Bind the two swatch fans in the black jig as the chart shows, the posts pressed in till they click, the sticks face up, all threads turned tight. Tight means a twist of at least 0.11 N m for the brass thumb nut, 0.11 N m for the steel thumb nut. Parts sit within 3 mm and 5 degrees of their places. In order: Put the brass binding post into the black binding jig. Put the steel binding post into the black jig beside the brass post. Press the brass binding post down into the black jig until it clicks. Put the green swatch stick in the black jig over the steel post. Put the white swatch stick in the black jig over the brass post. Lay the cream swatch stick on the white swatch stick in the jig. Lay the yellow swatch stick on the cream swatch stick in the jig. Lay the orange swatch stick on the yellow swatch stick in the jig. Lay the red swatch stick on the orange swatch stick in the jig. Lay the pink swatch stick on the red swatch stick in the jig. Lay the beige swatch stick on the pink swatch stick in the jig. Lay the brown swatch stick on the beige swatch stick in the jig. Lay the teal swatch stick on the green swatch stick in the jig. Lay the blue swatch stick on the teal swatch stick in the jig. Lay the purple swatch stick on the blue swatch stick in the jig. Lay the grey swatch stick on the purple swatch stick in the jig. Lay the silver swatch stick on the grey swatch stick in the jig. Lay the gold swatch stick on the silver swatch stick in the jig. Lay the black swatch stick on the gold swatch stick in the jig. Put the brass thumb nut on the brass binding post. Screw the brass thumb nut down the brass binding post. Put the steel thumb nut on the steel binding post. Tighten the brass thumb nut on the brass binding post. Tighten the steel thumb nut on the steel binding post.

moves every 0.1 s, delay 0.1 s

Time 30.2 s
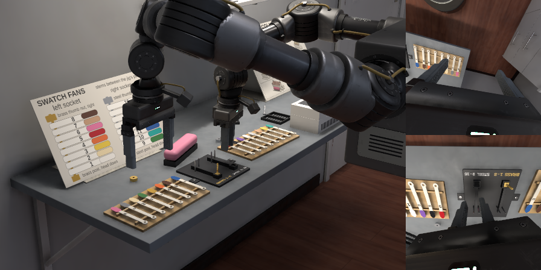C522 R519670652496600503455501411028e574580672 L472629536500600500442500419110e496546482

R521500558502506503500
R521499557502506502500
R522499559502506502500
R522500558502507502500
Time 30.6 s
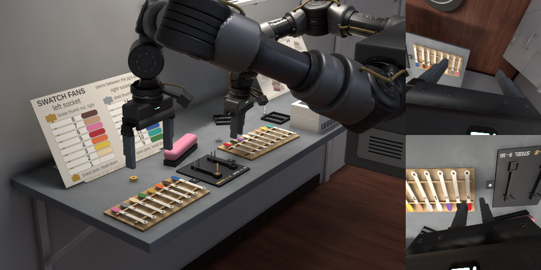C522 R527670674493600506448502415028e586580686 L472629536500600500442500419110e496547482

R522500557502507503500
R521500557502507503500e531498524
R522500558502506503500e531497522
R521500558502506503500e527499518
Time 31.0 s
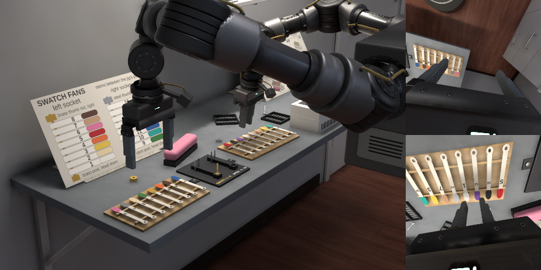C522 R534670694490599509441502419028e596580694 L472629536500600500442500419110e496547482

R522500557502507503500e526500516
R521500557502507502500e525502514
R521499558502506503500e522502512
R521500558502506503500
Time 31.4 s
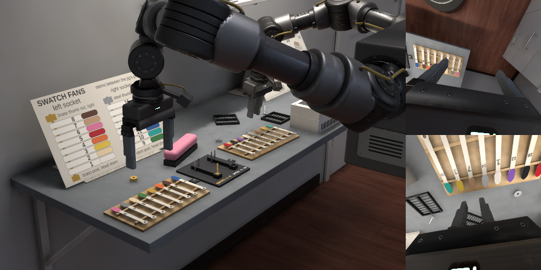C522 R542670716488599512434501425028e606579701 L472629536500600500442500419110e496547482

R522500558503507503500
R522500558503507502500
R522501558503507503500
R521504557502506503500
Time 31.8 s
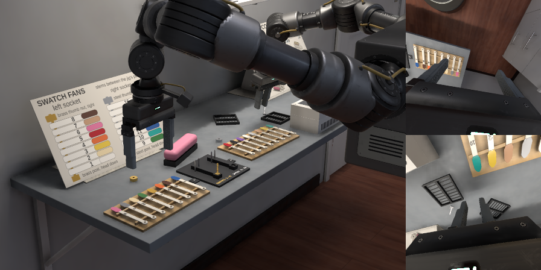C522 R550670739486598516428501431028e613582704 L472629536500600500442500419110e496546482

R520508553502506503500
R515510541502505502500
R509510527
R504507512
